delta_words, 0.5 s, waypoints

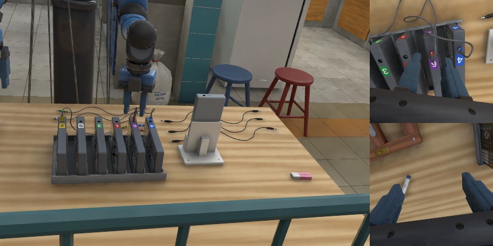R -416 441 878, 0 100 0, 100 0 10, 94. L -65 550 1032, 0 100 1, 99 0 -11, 34. Camera 685, 7 48 87, 99 -14 0

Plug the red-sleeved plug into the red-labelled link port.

R right 0 L down 26 tipaway 0
